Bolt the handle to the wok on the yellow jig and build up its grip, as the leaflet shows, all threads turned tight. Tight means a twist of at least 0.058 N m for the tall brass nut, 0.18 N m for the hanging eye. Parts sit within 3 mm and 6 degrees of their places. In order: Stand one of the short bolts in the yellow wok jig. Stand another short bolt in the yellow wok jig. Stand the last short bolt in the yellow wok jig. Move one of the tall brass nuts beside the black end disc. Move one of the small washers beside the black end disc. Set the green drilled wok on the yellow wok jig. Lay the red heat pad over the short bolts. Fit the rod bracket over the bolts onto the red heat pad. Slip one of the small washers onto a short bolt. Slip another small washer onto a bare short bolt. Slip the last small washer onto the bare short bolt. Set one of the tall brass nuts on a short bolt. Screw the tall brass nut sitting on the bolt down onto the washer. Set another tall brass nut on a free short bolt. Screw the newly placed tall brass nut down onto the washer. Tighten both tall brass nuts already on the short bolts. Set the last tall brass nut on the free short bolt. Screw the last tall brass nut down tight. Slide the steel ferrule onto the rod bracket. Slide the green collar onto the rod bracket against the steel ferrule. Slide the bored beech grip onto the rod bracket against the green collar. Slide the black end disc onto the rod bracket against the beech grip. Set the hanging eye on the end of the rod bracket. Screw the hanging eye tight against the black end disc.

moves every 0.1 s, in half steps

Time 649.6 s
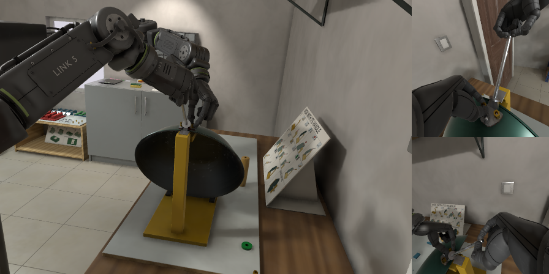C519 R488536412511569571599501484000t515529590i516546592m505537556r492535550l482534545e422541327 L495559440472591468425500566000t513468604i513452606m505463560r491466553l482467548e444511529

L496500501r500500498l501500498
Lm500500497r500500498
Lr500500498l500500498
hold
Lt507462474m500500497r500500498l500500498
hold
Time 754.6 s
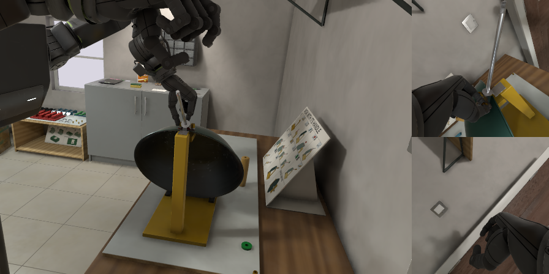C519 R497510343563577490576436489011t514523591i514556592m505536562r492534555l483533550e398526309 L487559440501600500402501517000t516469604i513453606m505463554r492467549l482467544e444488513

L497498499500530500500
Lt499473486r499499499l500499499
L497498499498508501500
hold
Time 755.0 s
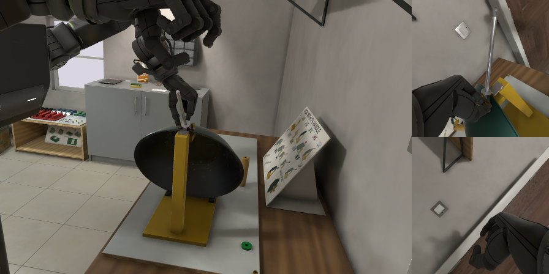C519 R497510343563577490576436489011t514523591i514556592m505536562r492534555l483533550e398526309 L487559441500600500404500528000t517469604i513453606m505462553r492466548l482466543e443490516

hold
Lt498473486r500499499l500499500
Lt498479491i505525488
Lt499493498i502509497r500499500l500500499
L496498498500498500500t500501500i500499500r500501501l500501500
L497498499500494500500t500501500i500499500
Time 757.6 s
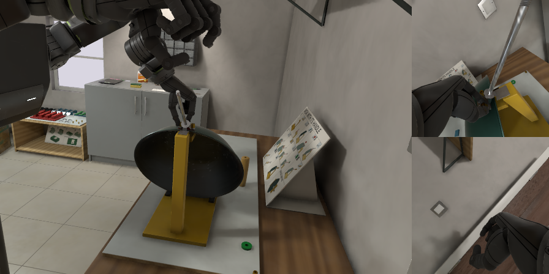C519 R497510343563577490576436489011t514523591i514556592m505536562r492534555l483533550e398526309 L487559440500600500401500487000t513469604i514453605m506464559r492466553l482467548e446486506

L497498502500514500500r500500498
L498498504500524500500m500500497r500500498l500500498
L497498502500530500500
L498498504500532500500t505465479m500500497r500500498l500500498e493506526
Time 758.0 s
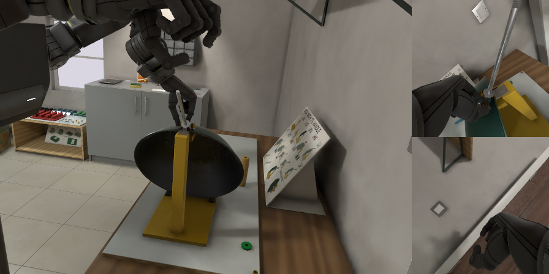C519 R497510343563577490576436489011t514523591i514556592m505536562r492534555l483533550e398526309 L487559440500600501400500498000t513469604i514453605m506464556r492466551l482466545e445487509

L498498501497530499500
L498498501498530501500
L498498501500532500500m500499499r500499498l500499499
L498498501500532500500
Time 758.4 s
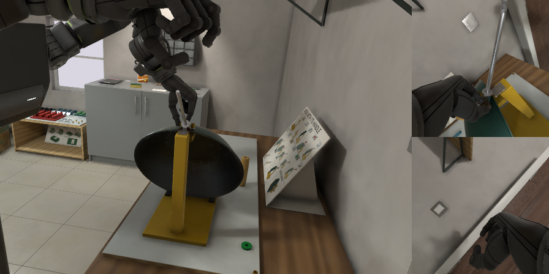C519 R497510343563577490576436489011t514523591i514556592m505536562r492534555l483533550e398526309 L487559440500600500401500516000t515469604i514453605m506463554r492466549l482466544e444488513

L498498501499532498500
L498498501499526498500
hold
Lm500500499r499499499l500500499
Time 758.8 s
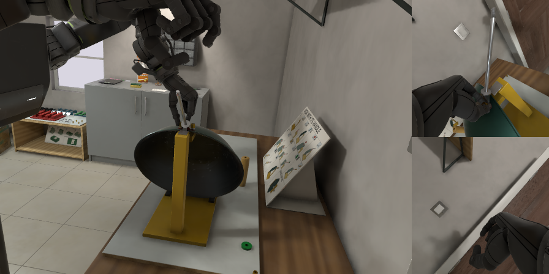C519 R497510343563577490576436489011t514523591i514556592m505536562r492534555l483533550e398526309 L487559441501600500405501531000t516469604i514453605m506463553r492465548l482465543e443490517

L497498499
hold
Lt501466479r500499500
hold
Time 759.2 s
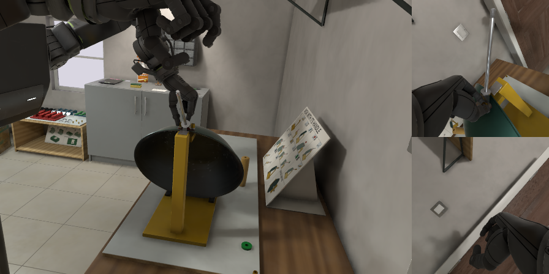C519 R497510343563577490576436489011t514523591i514556592m505536562r492534555l483533550e398526309 L487559440501600500405501531000t516469604i514453605m506462552r491465547l482465543e443490517

Lt500473486i506526485
Lt500490497i502510497
L497498499500498500500t500501500i500499500r500501500
L497496499500494500500t500501500i500499500
L498496501500486500500t500502499i499499499
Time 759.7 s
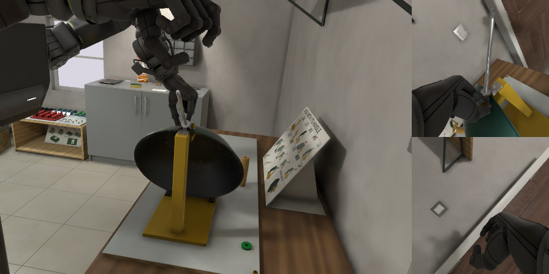C519 R497510343563577490576436489011t514523591i514556592m505536562r492534555l483533550e398526309 L487559440501600500405501530002t516471604i513451606m506463552r492465547l482465542e443490516

L498498501501456502500i500499499e508482461
L497498502501420502500t501502500i500498500
L496500501500392500500i500498500e517464400
L496500501500380500500t500501500i500499500e505444370
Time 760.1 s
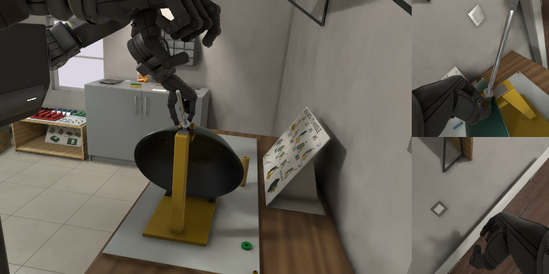C519 R497510343563577490576436489011t514523591i514556592m505536562r492534555l483533550e398526309 L487559441499600500400499502004t516473604i513449605m506463552r492465547l482465542e445486507

L497500499502378499500t499501500m500502503r500500503l500501501e486430349
L498496501502382499500t498501500i500499500m500501506r500501503l500501504e485448359
L497496502501416497500t498501500
L497496502501454497500t498500500r500501504
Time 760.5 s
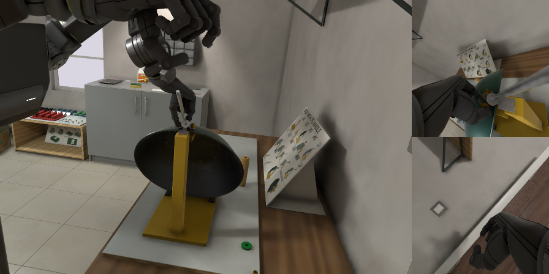C519 R497510343563577490576436489011t514523591i514556592m505536562r492534555l483533550e398526309 L487559440500600500422499438005t515474604i513448605m506464556r492466550l481466545e443477486

Lm500501503
Lr500500503l500500501
Lt499500500m500500502r500500503l500500501
Lr500500502l500500501
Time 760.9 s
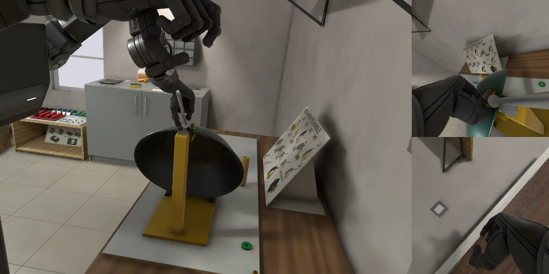C519 R497510343563577490576436489011t514523591i514556592m505536562r492534555l483533550e398526309 L487559440500600500430500428005t513474604i513448605m506465560r492466554l481466547e443477484

Lm499499501l501500501
Lm499499501r500500501l501500501
Lm500500502l501501502
L499492506500502500500m500500502l500501502
